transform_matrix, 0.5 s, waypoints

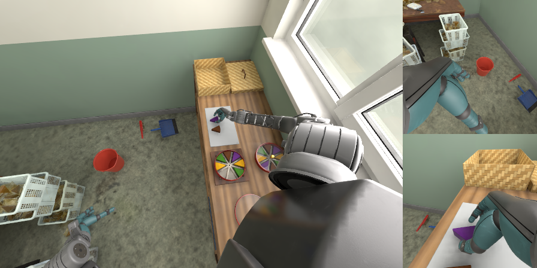R 381 -563 45, 46 37 -81, 62 -78 0, 27, tips 15 17 125, 15 76 126, 6 43 74, -10 41 65. L 537 196 230, 9 -58 -81, -81 -52 29, 96, tips 15 12 123, 21 -106 124, 4 -106 125, -13 -107 122. Base. Camera 192 -52 909, 22 -37 -90, -86 -52 0
right matrix: 0.631 0.621 0.465 0.381 0.501 -0.784 0.367 -0.563 0.592 0.002 -0.806 0.045; gripper: 0.027; thumb: 0.015 0.017 0.125; index: 0.015 0.076 0.126; middle: 0.006 0.043 0.074; ring: -0.010 0.041 0.065
left matrix: 0.584 -0.807 0.089 0.537 -0.626 -0.517 -0.584 0.196 0.517 0.286 -0.807 0.230; gripper: 0.096; thumb: 0.015 0.012 0.123; index: 0.021 -0.106 0.124; middle: 0.004 -0.106 0.125; ring: -0.013 -0.107 0.122
base: 0.000 0.000 0.000

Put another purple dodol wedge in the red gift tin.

right matrix: 0.631 0.622 0.465 0.381 0.502 -0.783 0.366 -0.564 0.592 0.002 -0.806 0.036; gripper: 0.015; thumb: 0.015 0.026 0.125; index: 0.015 0.067 0.126; ring: -0.010 0.041 0.066
left matrix: 0.584 -0.807 0.089 0.537 -0.626 -0.517 -0.584 0.195 0.517 0.286 -0.807 0.230
